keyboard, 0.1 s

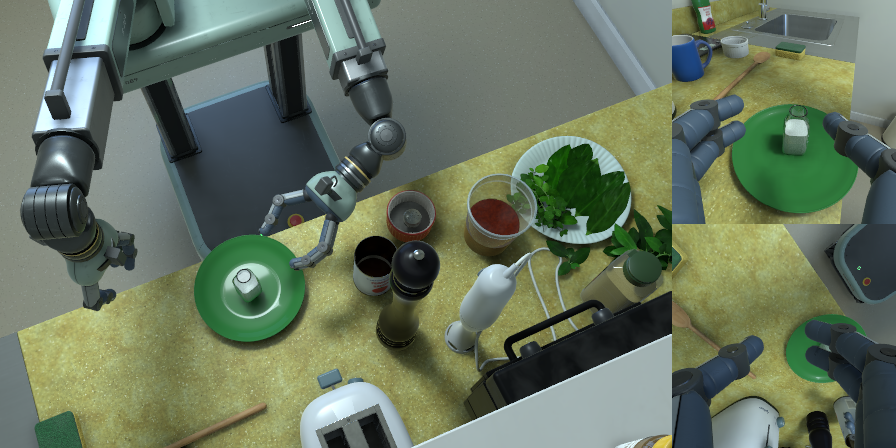R -329 1031 337, 1 100 0, 24 0 97, 33, tips 0 -25 145, 12 24 146, -12 25 146. L -90 1135 428, -70 28 -65, -68 2 74, 63, tips 0 40 145, 12 -40 146, -12 -39 146. Camera 2187, 0 93 38, 100 0 0

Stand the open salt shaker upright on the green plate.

R> x1
